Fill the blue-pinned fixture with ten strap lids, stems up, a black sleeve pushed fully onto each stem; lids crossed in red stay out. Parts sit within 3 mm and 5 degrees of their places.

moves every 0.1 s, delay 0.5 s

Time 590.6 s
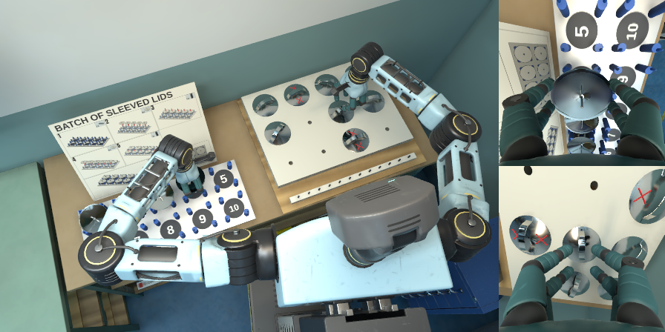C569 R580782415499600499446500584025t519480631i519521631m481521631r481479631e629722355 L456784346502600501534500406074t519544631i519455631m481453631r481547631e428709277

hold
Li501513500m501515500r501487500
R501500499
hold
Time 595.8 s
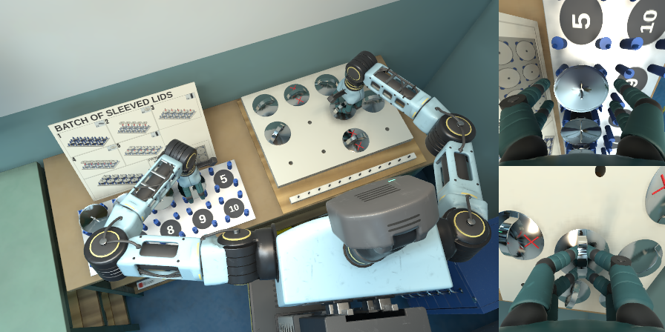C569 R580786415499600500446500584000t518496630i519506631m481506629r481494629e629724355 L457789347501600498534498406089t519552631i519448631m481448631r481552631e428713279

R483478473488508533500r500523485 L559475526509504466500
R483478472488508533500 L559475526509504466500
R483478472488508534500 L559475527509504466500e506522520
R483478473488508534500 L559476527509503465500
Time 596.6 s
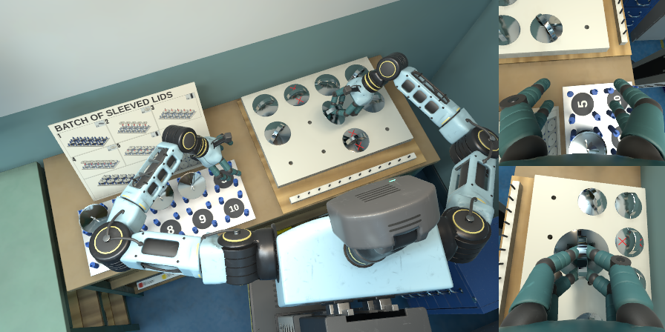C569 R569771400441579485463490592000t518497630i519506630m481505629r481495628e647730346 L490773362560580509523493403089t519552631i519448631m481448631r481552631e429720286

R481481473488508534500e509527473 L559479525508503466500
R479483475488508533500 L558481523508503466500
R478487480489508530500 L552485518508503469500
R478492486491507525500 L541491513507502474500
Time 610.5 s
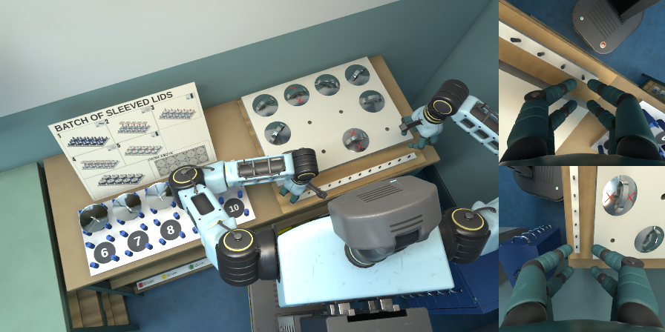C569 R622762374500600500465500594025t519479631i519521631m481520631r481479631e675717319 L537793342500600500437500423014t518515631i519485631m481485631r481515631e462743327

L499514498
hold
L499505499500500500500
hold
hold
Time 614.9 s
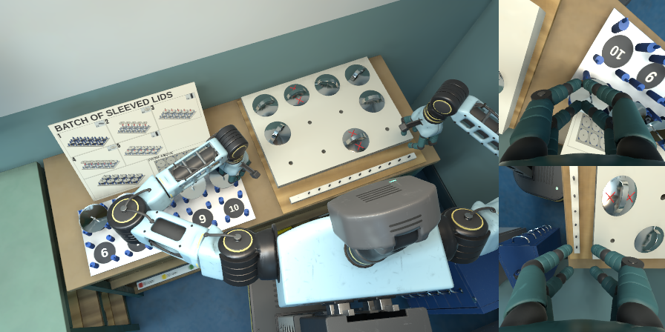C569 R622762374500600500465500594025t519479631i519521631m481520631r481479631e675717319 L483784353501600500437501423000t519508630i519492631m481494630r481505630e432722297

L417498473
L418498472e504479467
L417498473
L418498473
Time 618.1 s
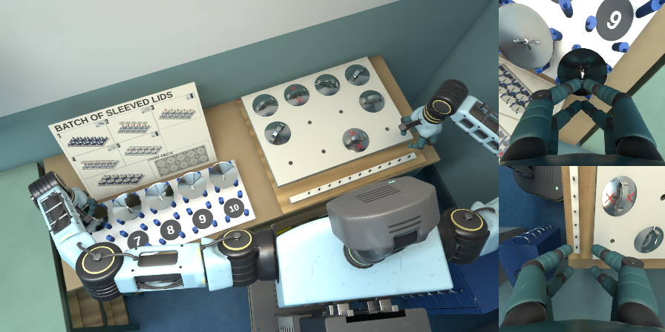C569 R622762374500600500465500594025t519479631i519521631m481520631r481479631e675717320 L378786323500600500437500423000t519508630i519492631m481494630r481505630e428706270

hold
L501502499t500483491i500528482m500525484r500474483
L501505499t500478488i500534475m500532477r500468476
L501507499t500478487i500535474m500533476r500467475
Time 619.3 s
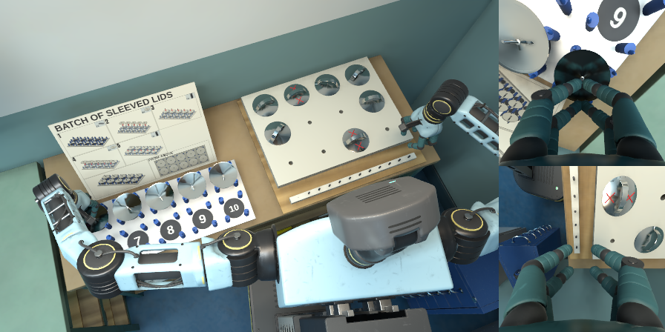C569 R622762374500600500465500594025t519479631i519521631m481520631r481479631e675717320 L378791322501600500437500423000t519508630i519493630m481495630r481504630e428707272

hold
L500503499t500488495i500519490m500518490r500482490
L500501499t500499500i500499500m500499500r500499500
L500499499t500502500i500498500m500498500r500502500
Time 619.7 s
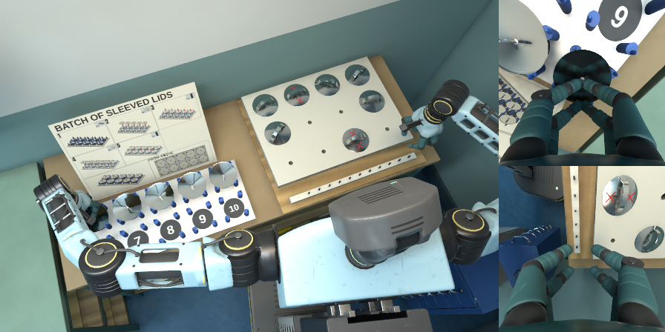C569 R622762374500600500465500594025t519479631i519521631m481520631r481479631e675717320 L378792322501600500437500423000t519508630i519493630m481495630r481504630e428708273

L501495499t500504500i500496500m500496500r500504500
L501487499i500497500
L504479500t500503500r500503500
L518474505t500501500i500497500m500496500r500505500
L537475511t500501500m500496500r500506500
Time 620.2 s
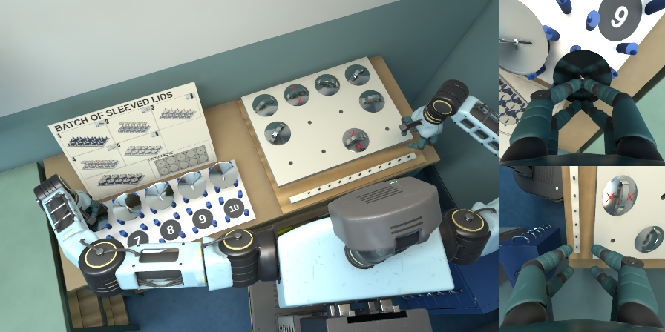C569 R622762374500600500465500594025t519479631i519521631m481520631r481479631e675717320 L378792322501600500437500423002t519509630i519491630m481492631r481506631e428708272

L556482517t500501501i500497501m500496501e504486480
L570490521t500502501e504490482
L578496523m500498501r500502501
L582499524
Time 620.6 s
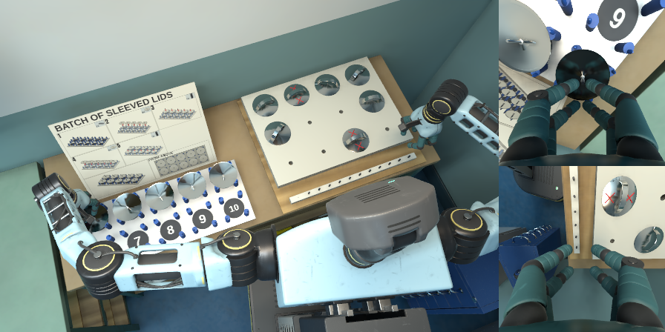C569 R622762374500600500465500594025t519479631i519521631m481520631r481479631e675717320 L380787323500600500437500423009t519513630i519488630m481490630r481510630e428705270

L582499524
L583500524
L583500524
L583500524
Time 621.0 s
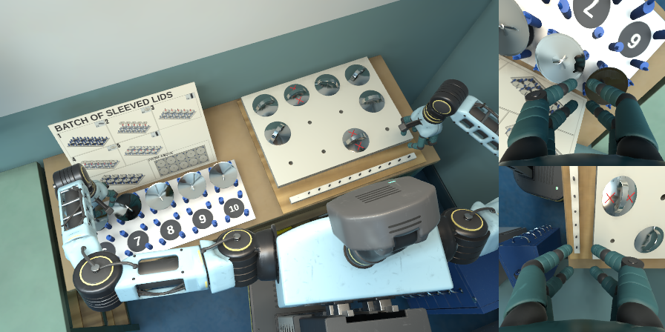C569 R622762374500600500465500594025t519479631i519521631m481520631r481479631e675717320 L399783329499600500437500423013t519515631i519486631m481486631r481514631e429701264

L583500524
L582500524
L582500523
L582500522
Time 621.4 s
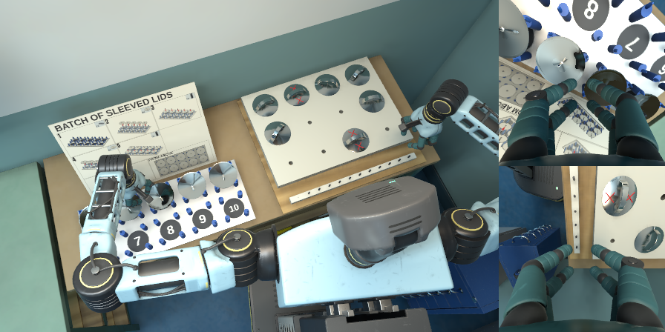C569 R622762374500600500465500594025t519479631i519521631m481520631r481479631e675717320 L424783337499600500437500423013t519515631i519485631m481485631r481515631e429702265

L583500520
L583500517
L584501513e515533557
L584501508
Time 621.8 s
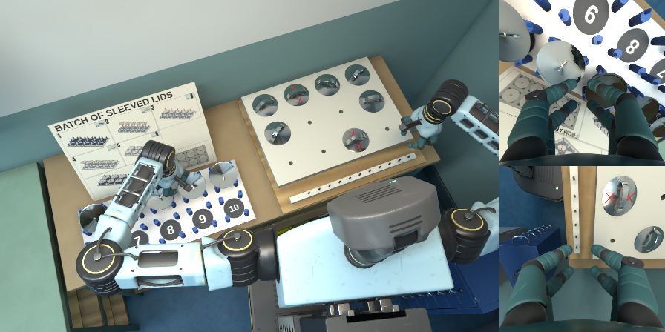C569 R622762374500600500465500594025t519479631i519521631m481520631r481479631e675717320 L450783345500600500437500423014t519515631i519485631m481485631r481515631e428708275

L585501503
L585501498
L584502493
L583502488
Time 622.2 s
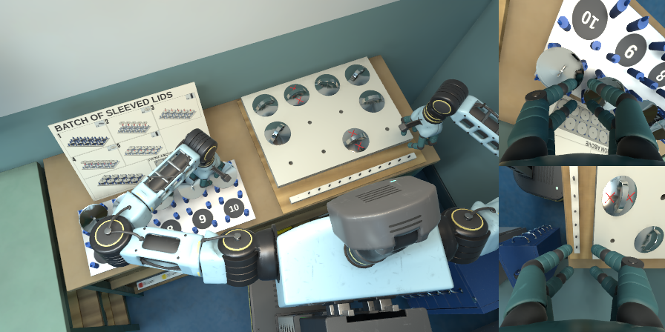C569 R622762374500600500465500594025t519479631i519521631m481520631r481479631e675717320 L477783352500600500437500422014t519515631i519485631m481485631r481515631e430719292

L583502484e551525550
L582503482
L581506482
L576511482
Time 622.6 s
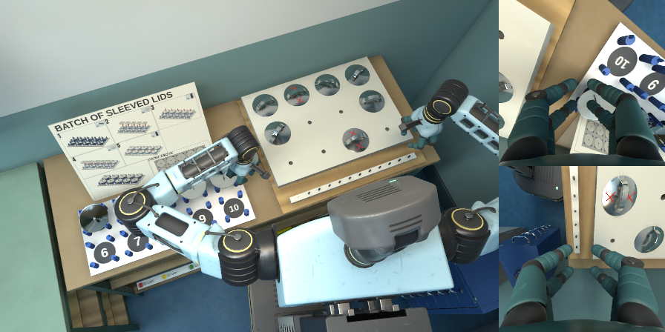C569 R622762374500600500465500594025t519479631i519521631m481520631r481479631e675717320 L504784353500600500437500423014t519515631i519485631m481485631r481515631e440730311

L557520486
L536526490
L517522495
L505514497
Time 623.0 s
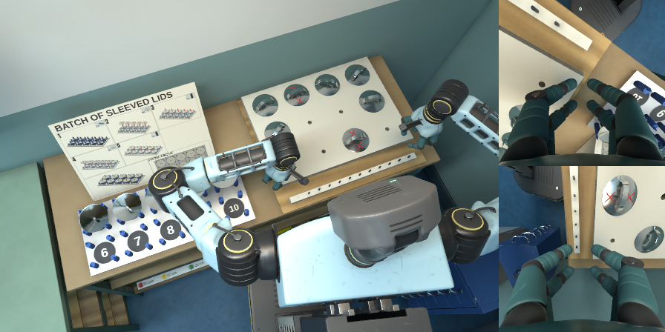C569 R622762374500600500465500594025t519479631i519521631m481520631r481479631e675717319 L530785348500600500437500423014t519515631i519485631m481485631r481515631e457738326

hold
hold
hold
hold
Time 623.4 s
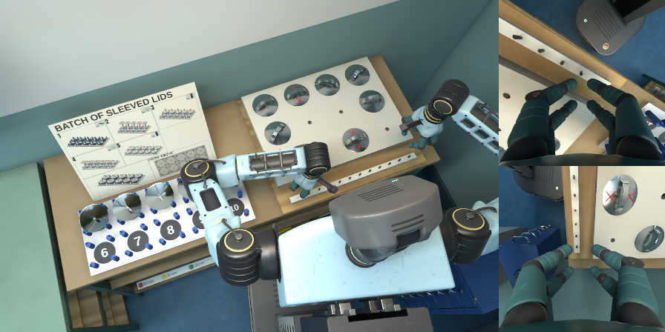C569 R622762374500600500465500594025t519479631i519521631m481520631r481479631e675717319 L545791345499600500437499422014t519515631i519485631m481485631r481515631e469742331

hold
hold
L498500499
L497500499
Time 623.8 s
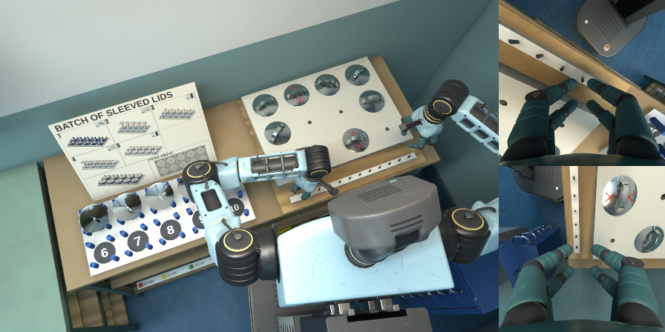C569 R622762374500600500465500594025t519479631i519521631m481520631r481479631e675717319 L546794344500600500437500423014t519515631i519485631m481485631r481515631e471744331

hold
hold
L499499499
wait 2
L499504499
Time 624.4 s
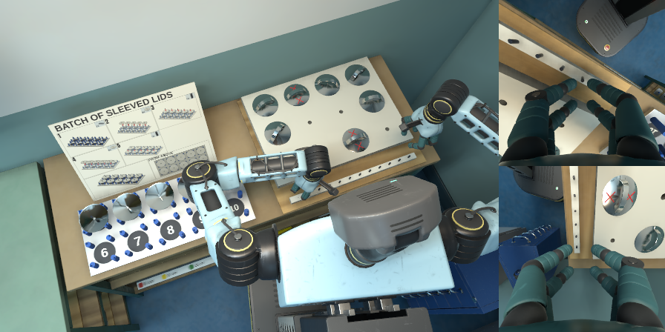C569 R622762374500600500465500594025t519479631i519521631m481520631r481479631e675717319 L545794344500600500437500423014t519515631i519485631m481485631r481515631e470744330

L500508498
L499511498
L499511499
L499508499
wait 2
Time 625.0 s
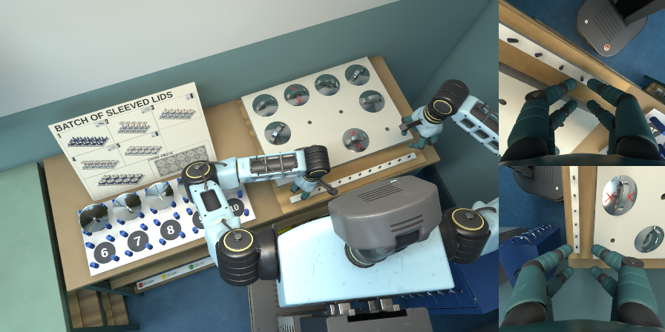C569 R622762374500600500465500594025t519479631i519521631m481520631r481479631e675717319 L545794344500600500437500423014t519515631i519485631m481485631r481515631e470744330

hold
hold
Lt500495500i500505500m500505500r500494500
hold
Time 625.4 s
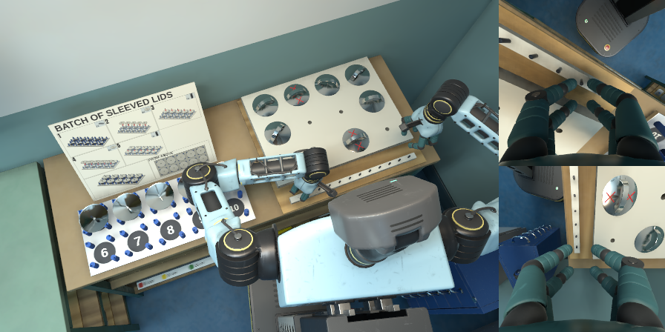C569 R622762374500600500465500594025t519479631i519521631m481520631r481479631e675717319 L545798344500600500437500423014t519515631i519485631m481485631r481515631e470745330

Lt500495500i500506500m500506500r500494500
Lt500495500i500506500m500506500r500494500
Lt500495500i500506500m500506500r500494500
Lt500498499i500504498m500503498r500496498
Lt500494496i500512494m500509495r500491495
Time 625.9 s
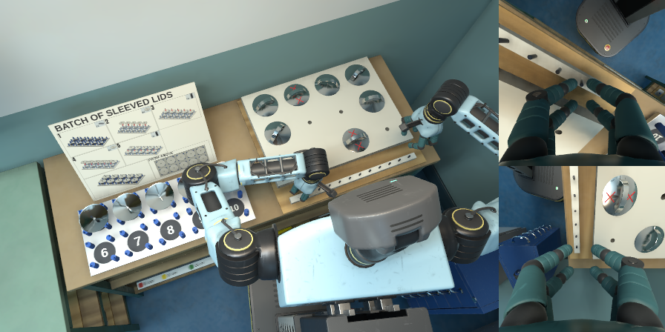C569 R622762374500600500465500594025t519479631i519521631m481520631r481479631e675717319 L545798344500600500437500423007t519512631i519488631m481488631r481512631e470745330

Lt500489494i500518490m500516491r500484491
Lt500488493i500519489m500517490r500483490
Li500519490m500517491
Lt500488495
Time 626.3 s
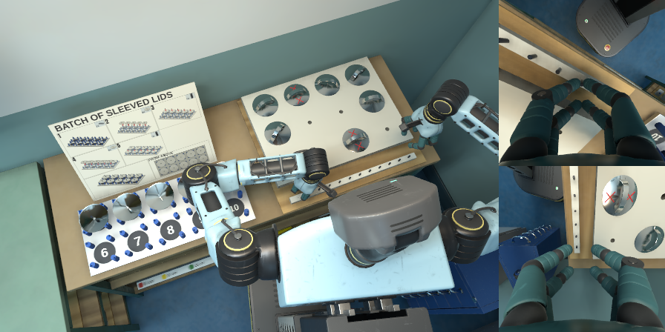C569 R622762374500600500465500594025t519479631i519521631m481520631r481479631e675717319 L545798344500600500437500423002t519509632i519491632m481493632r481507632e470745330

hold
hold
L499496499
L499491499
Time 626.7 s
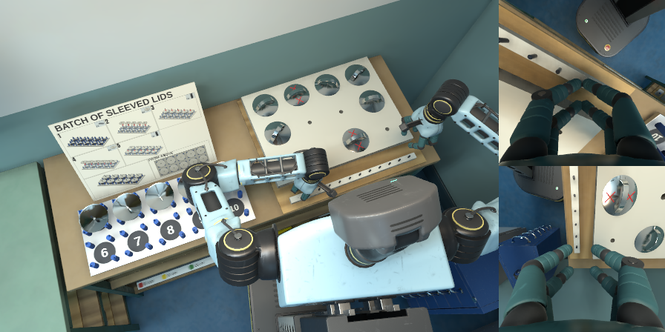C569 R622762374500600500465500594025t519479631i519521631m481520631r481479631e675717319 L545798344500600500437500423000t519508630i519492631m481495630r481505630e470745330

L499483499
L497475499
L485468502
L469465506
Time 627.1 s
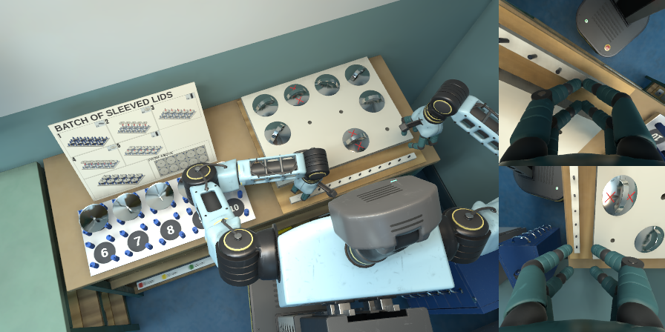C569 R622762374500600500465500594025t519479631i519521631m481520631r481479631e675717319 L545798344500600500437500423000t519508631i519492631m481495630r481505630e470745330

L448473511e456477486
L432483514
L423492516
L418496517
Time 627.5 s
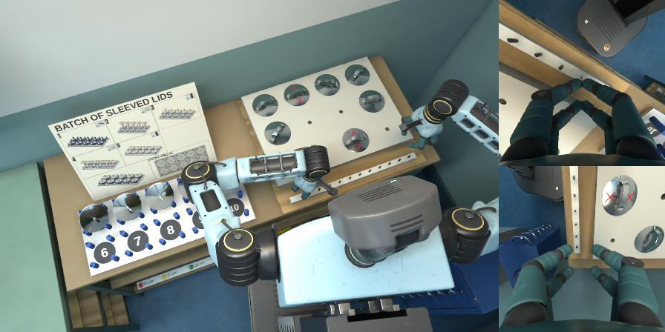C569 R622762374500600500465500594025t519479631i519521631m481520631r481479631e675717319 L544791345501600500437501423000t519508631i519492631m481495630r481505630e469743331

L417498514
L416499511
L416499506
L415498502
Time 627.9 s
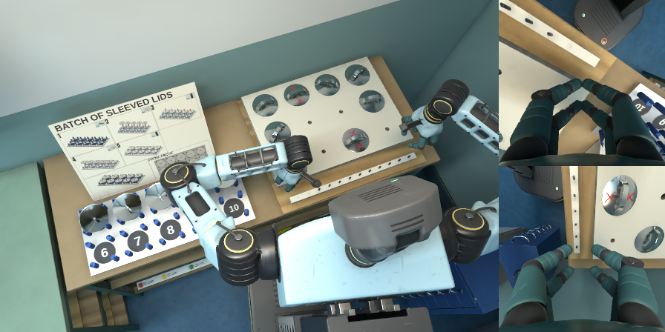C569 R622762374500600500465500594025t519479631i519521631m481520631r481479631e675717319 L526784349501600500437501423000t519508631i519492631m481495630r481505630e453736324

L415498496
L416498492
L417499486
L418499482
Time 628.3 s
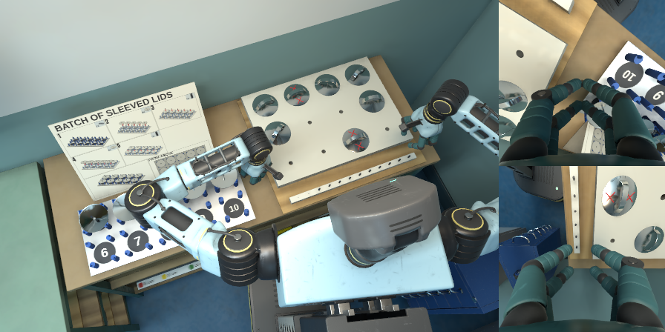C569 R622762374500600500465500594025t519479631i519521631m481520631r481479631e675717319 L500784353501600500437501423000t519508631i519492631m481495630r481505630e437728307

L419498478
L419498477
L419498476
L419498476e503478466
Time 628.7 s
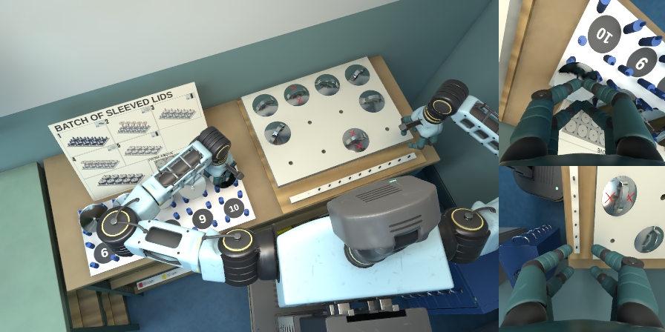C569 R622762374500600500465500594025t519479631i519521631m481520631r481479631e675717319 L473783351501600500437501423000t519508631i519492631m481495630r481505630e429717289

L419498476e504484472
L420498475
L421499475
L424500476
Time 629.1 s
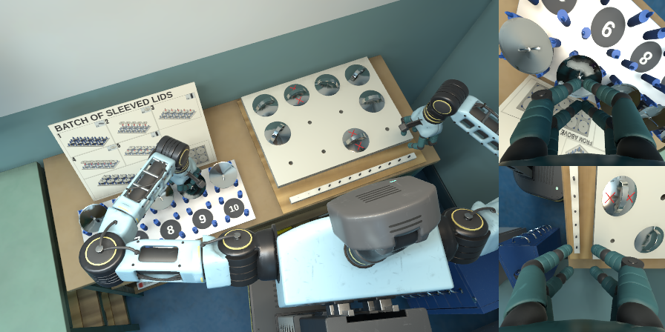C569 R622762374500600500465500594025t519479631i519521631m481520631r481479631e675717319 L447783345501600500437501423000t519508631i519492631m481495630r481505630e428707273

L437504480
L453507485
L472507491
hold
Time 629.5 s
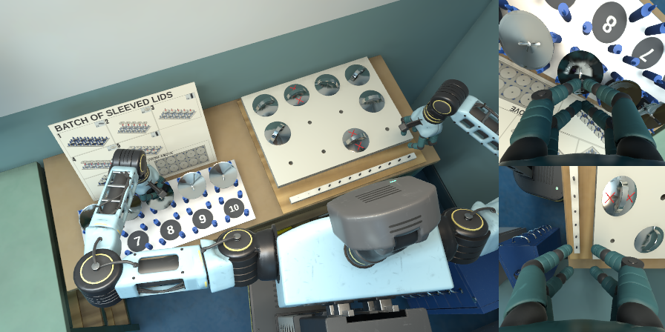C569 R622762374500600500465500594025t519479631i519521631m481520631r481479631e675717320 L421783337501600500437501423000t519508631i519492631m481495630r481505630e429702265

hold
hold
hold
hold
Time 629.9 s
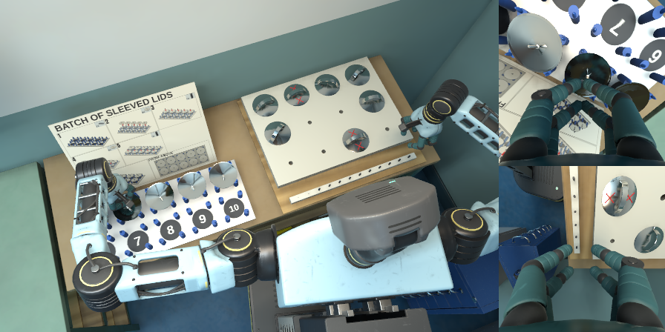C569 R622762374500600500465500594025t519479631i519521631m481520631r481479631e675717320 L404785332501600500437501423000t519508631i519492631m481495630r481505630e429702265

hold
L502500499
L503499500
hold
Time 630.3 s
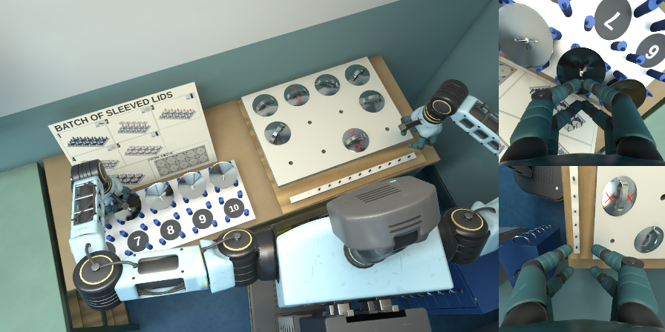C569 R622762374500600500465500594025t519479631i519521631m481520631r481479631e675717320 L402785331500600500437500423000t519508631i519492631m481495630r481505630e429702265

hold
hold
L501500499
hold
hold
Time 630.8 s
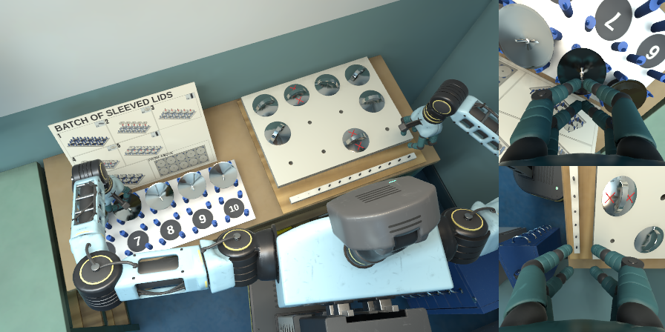C569 R622762374500600500465500594025t519479631i519521631m481520631r481479631e675717320 L403785332500600500437500423000t519508631i519492631m481495630r481505630e429702265

L501502499
L501506498
L501509498
L501509499
L501507499
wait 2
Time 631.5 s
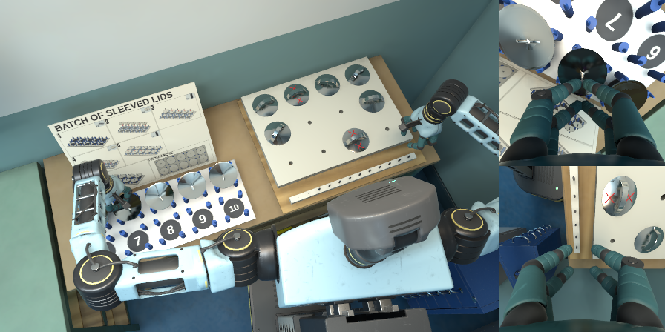C569 R622762374500600500465500594025t519479631i519521631m481520631r481479631e675717320 L403786332500600500437500423000t519508631i519492631m481495630r481505630e429702265

hold
hold
L501502499t500486493i500523487m500520488r500480488
L500505499t500478488i500533477m500530479r500470479
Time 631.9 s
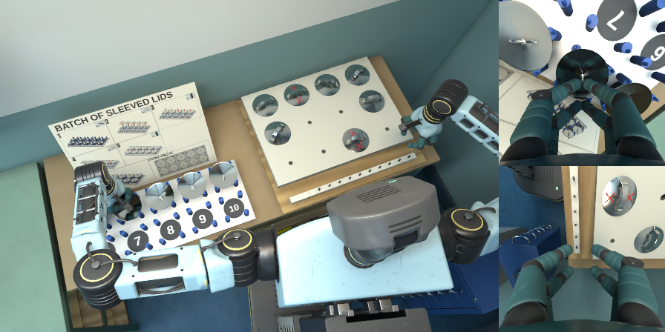C569 R622762374500600500465500594025t519479631i519521631m481520631r481479631e675717320 L403789331500600500437500423000t519508631i519492631m481495630r481505630e429703266

L500507499t500477486i500535474m500532476r500468476
L500507499t500477486m500532476
L501507500i500535473r500468475
L500507500
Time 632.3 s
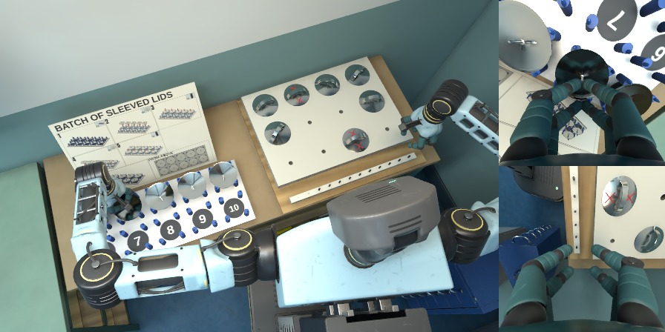C569 R622762374500600500465500594025t519479631i519521631m481520631r481479631e675717320 L403789331500600500437500423000t519508630i519492631m481495630r481505630e429703266

L500508500
L500509500
hold
hold
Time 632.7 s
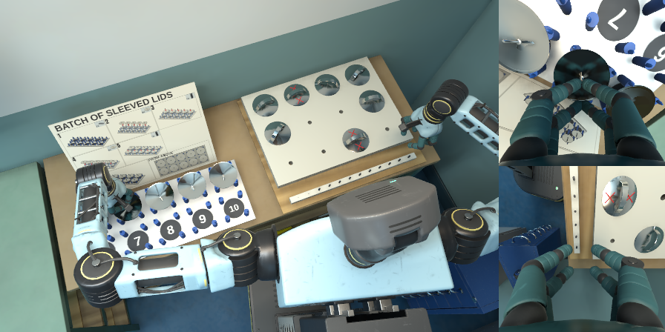C569 R622762374500600500465500594025t519479631i519521631m481520631r481479631e675717320 L403791331501600500437500423000t519507630i519492631m481495630r481505630e429703267

hold
L500504499t500482491i500527483m500526483r500475483
L500501499t500494497i500510495m500509495r500491495
L500499499t500501500i500499500m500499500r500501500
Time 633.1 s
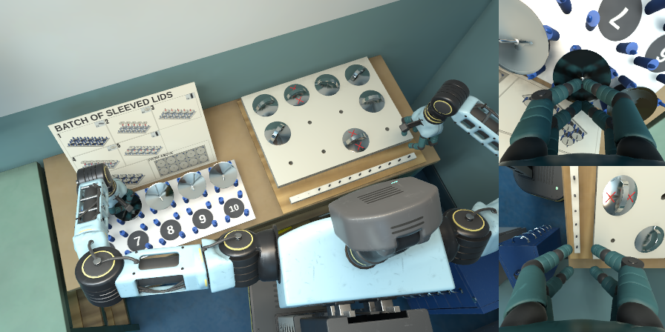C569 R622762374500600500465500594025t519479631i519521631m481520631r481479631e675717320 L403792331501600500437500423000t519508630i519493630m481495630r481505630e429704268

L500496499t500503500i500497500m500497500r500503500
L501488499t500504500i500496500m500495500r500504500
L504480500
L520474505t500502500i500498500m500496500r500504500
L539474510i500497500m500496500r500504500
L559481516t500502501m500496501r500504501
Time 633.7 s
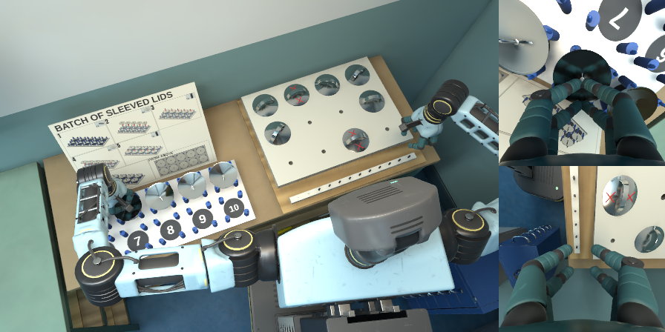C569 R622762374500600500465500594025t519479631i519521631m481520631r481479631e675717320 L403792331501600500437500423002t519509630i519491630m481493630r481507630e429704267

L573490520i500498501r500503501
L582496522i500498501r500503501
L586499522
L587500522
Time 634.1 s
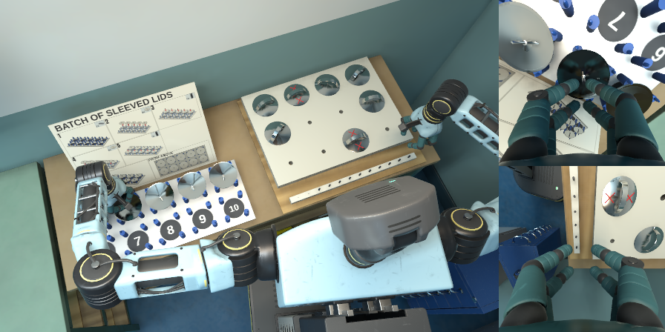C569 R622762374500600500465500594025t519479631i519521631m481520631r481479631e675717320 L406786332500600500437500423009t519513630i519488630m481489630r481511630e429701265

L587501522m500499500
L588501522
L588501521
L588500519
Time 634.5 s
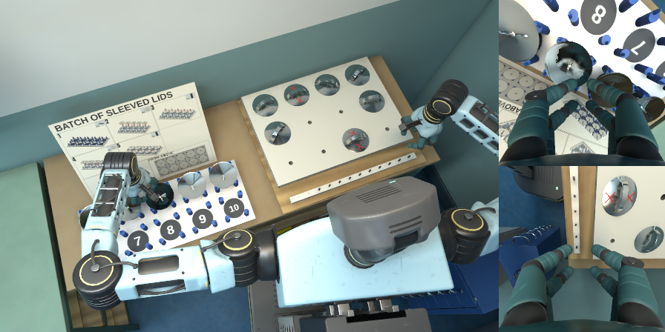C569 R622762374500600500465500594025t519479631i519521631m481520631r481479631e675717320 L428783339500600500437500423013t519514631i519485631m481486631r481514631e429702268

L588501516e512536559
L588501512
L589501508
L589501504
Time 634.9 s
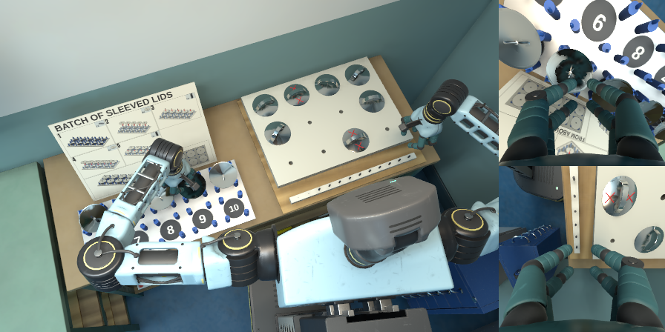C569 R622762374500600500465500594025t519479631i519521631m481520631r481479631e675717320 L456783346500600500437500423013t519514631i519485631m481485631r481515631e428711280

L589501500
L589502496
L589502492
L589502490
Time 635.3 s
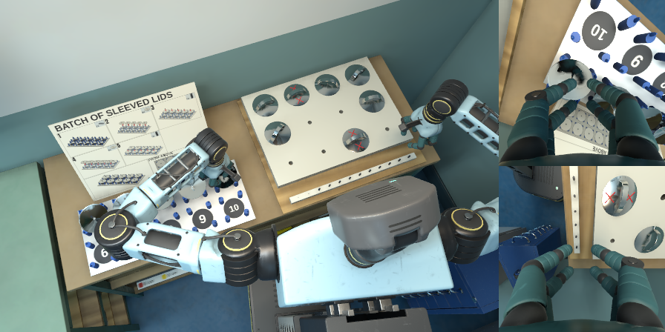C569 R622762374500600500465500594025t519479631i519521631m481520631r481479631e675717320 L484784352500600500437500422013t519514631i519485631m481485631r481515631e433723299

L588503488e568520546
L587505487
L583509487
L563519490
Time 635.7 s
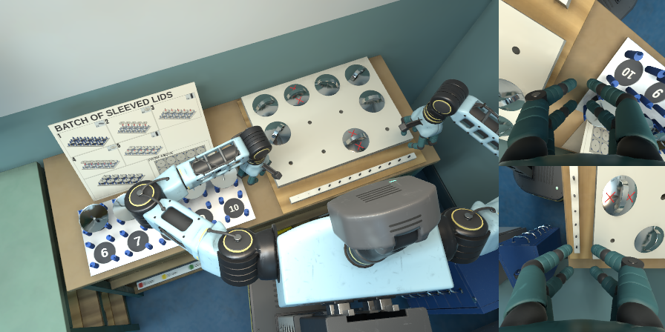C569 R622762374500600500465500594025t519479631i519521631m481520631r481479631e675717320 L512784353500600500437500422013t519514631i519485631m481485631r481515631e447734319

L541527493
L519524496
hold
hold
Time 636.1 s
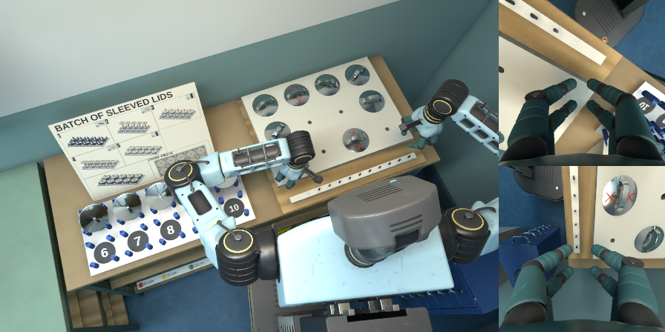C569 R622762374500600500465500594025t519479631i519521631m481520631r481479631e675717319 L540786350499600500437499422013t519514631i519485631m481485631r481515631e470740333

hold
hold
hold
hold
